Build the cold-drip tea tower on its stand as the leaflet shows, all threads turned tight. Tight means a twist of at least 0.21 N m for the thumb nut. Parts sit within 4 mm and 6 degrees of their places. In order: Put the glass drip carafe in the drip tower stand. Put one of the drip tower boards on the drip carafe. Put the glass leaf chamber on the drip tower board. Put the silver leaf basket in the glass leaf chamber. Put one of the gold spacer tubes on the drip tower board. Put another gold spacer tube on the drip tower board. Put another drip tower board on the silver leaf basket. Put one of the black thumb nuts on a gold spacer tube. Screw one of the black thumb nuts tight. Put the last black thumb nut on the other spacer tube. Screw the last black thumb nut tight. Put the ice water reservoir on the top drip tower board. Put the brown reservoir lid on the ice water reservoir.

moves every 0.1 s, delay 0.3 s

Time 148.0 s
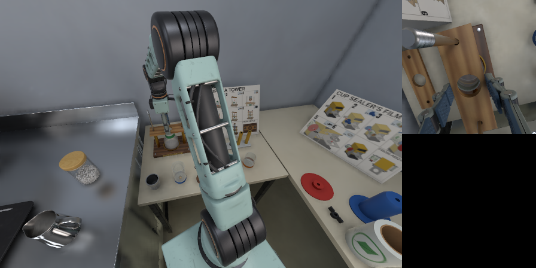C546 R452626391501600501520501402057e490516322

R500500500
hold
hold
hold
R500500500500500500529
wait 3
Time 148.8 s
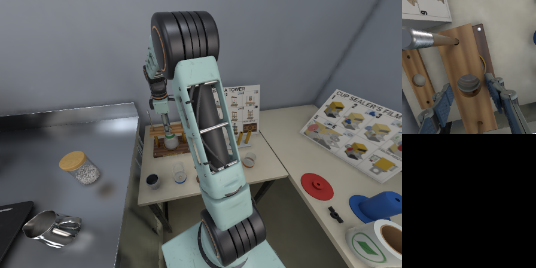C546 R452626391501600501520501402057e490516322

hold
hold
R500497499
R501488497500500499500
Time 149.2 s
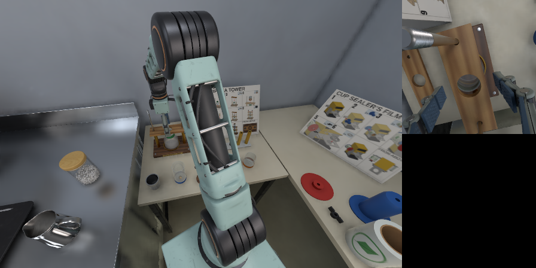C546 R452626391501600501520501402086e490516322

R503479489500500498500
R506477474501499494500
R513481462502499491500
R524490460503499488500
R537499468502499487500
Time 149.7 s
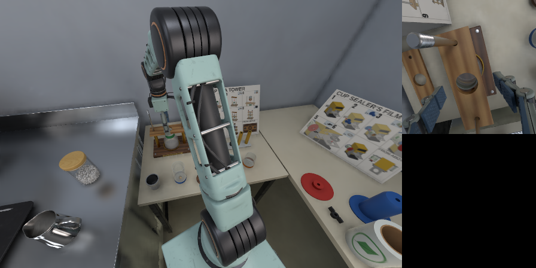C546 R452621389502600501520501402086e491514319

R546508479502499488500
R551513487502499488500
R553514490501499488500
R550513491502499489500
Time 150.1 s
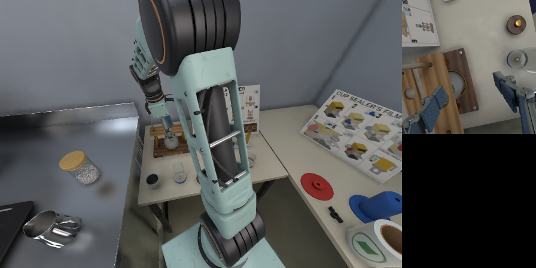C546 R463616374518598506522502402086e494507305

R552513490502499489500
R552513490502498488500
R551514491503499488500
R551514490503499489500
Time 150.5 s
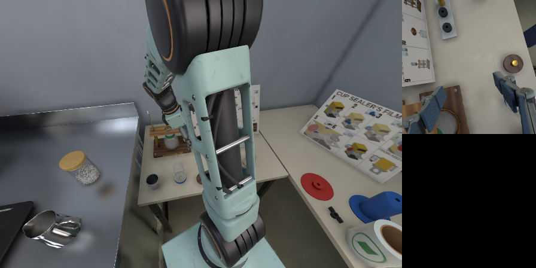C546 R485622369534594510524502403086e497505300

R552513489502499489500
R551513490502499488500
R550513491503499488500
R549513491503499489500
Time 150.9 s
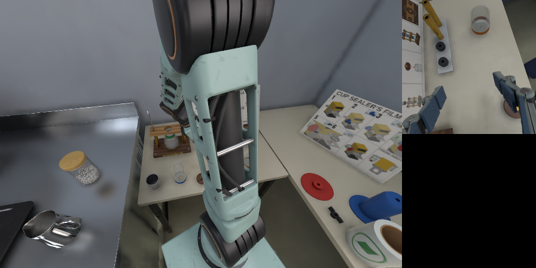C546 R508628365548586514526502403086e499504299

R550513490503499489500
R545512491502499490500
R534509493502499492500
R522505496501499495500
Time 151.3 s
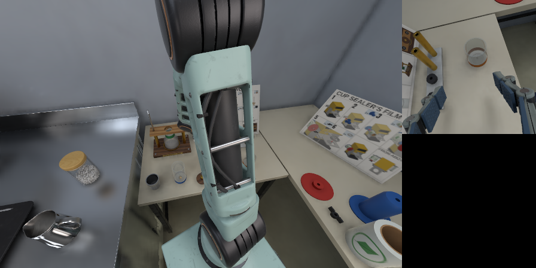C546 R530634361562577518527501404086e497505303

R510502498
hold
hold
hold
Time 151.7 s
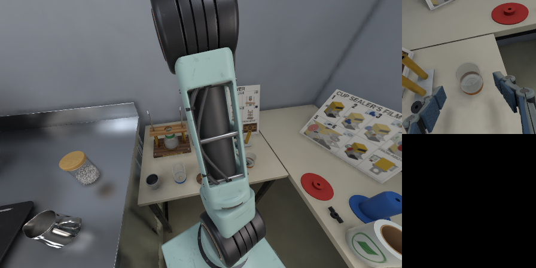C546 R546638358570569521529500404086e495509310

R505506503
R510512506
R513516507
R513517506
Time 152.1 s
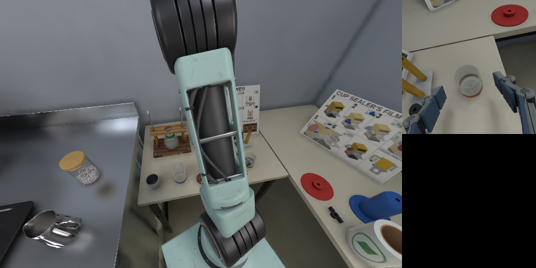C546 R547638358570568521529500404086e495509310

R512516505501500500500
R511515504
R510513503
R509511502
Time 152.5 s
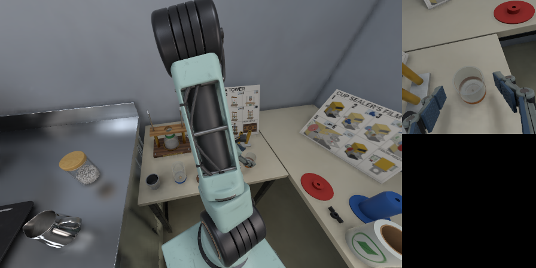C546 R552645361570568521529500404086e492514319

R506506501
hold
hold
hold
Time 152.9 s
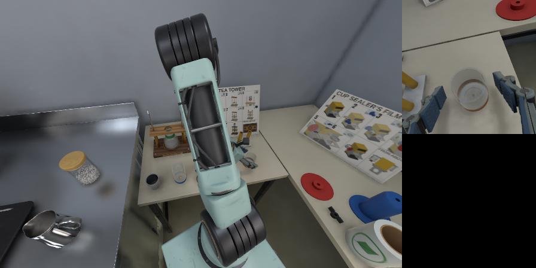C546 R557651362570568521529500404086e491519326

hold
R500500500500500500460
hold
hold
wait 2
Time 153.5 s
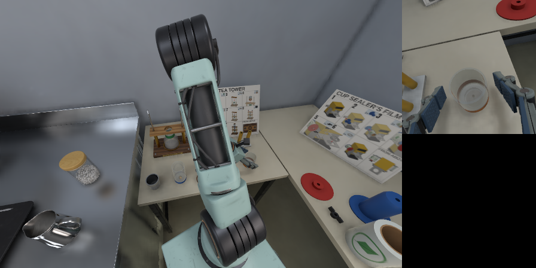C546 R557651363570568522529501404086e491520327

hold
hold
hold
R499495504500499500500
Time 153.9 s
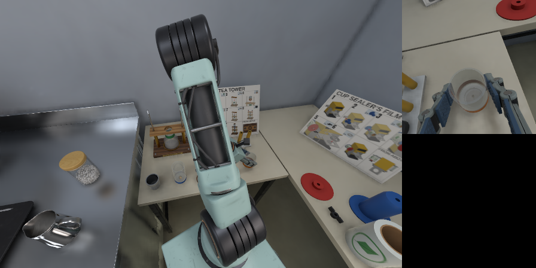C546 R557651363570568522529501404056e491520327

R498486510500497500500
R490479514500494500500
R475477518500490500500
R462479519500487499500
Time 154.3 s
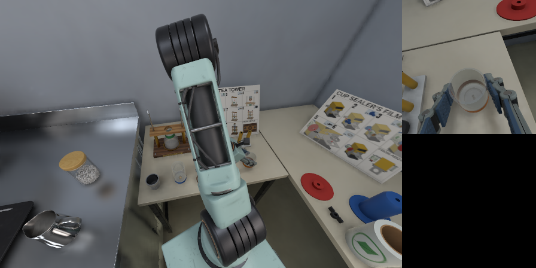C546 R557650363570568522530501405056e491519326

R455483519500486499500
R452485518500486500500
R451486517500485500500
R451486514500484500500
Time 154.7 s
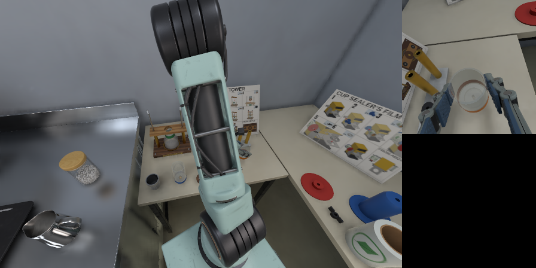C546 R546641370566568532543500410056e492512315

R449485512500483500500
R449483509500483500500
R450483506500483500500
R449482503500481500500
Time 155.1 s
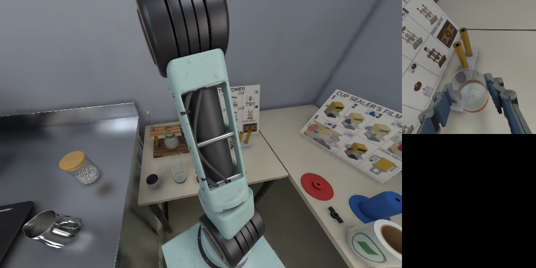C546 R525634377558568545562500422056e491508306

R450482500500481500500
R450482496500481501500
R449481493500480501500
R450481491500479500500
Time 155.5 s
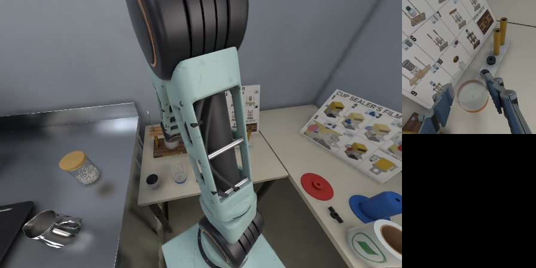C546 R502627379544568559581499441056e494504297

R450481490500480500500
R450482494500479500500
R449483502500477500500
R456487515500477501500
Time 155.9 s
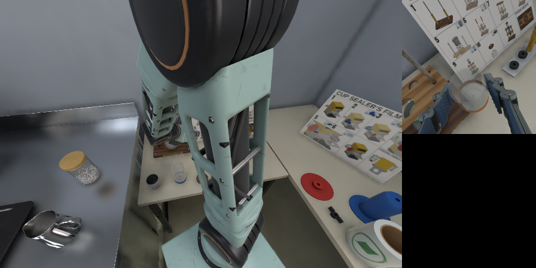C546 R480618376524568569595500468056e499501287

R467492531500479501500
R479497537500483501500
R489500532500487501500
R496500520500493500500
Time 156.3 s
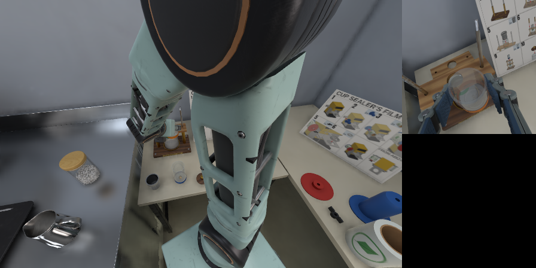C546 R458611377500568574600499500056e503500284

R500500509
hold
hold
hold
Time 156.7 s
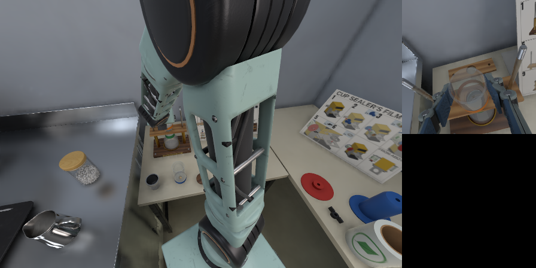C546 R452610390486568572598499520056e500501289

R500501500
R501503500
R501505500
R501505500
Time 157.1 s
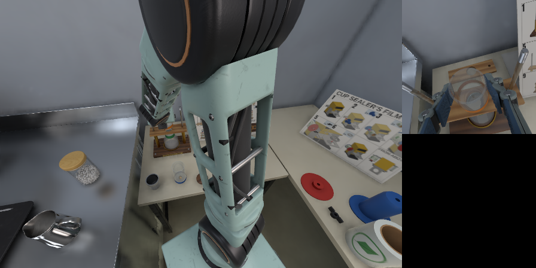C546 R452611390486568572598499520056e500501289

R500506500
R500506500
R500505500
R501505499
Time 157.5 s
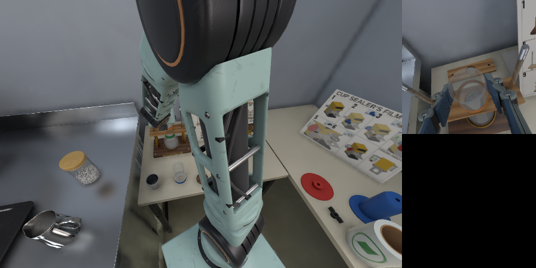C546 R452613390486568572598499520056e499502290

R501505499
R500505500
R500504501
hold
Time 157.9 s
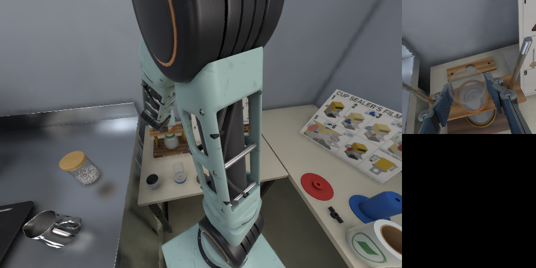C546 R452615390486568572598499520056e497502292

R500500500
hold
hold
hold
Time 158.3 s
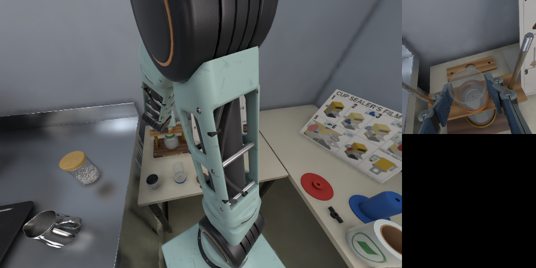C546 R452616390486568572598500520056e497503293

hold
hold
R500500500500500500522
hold
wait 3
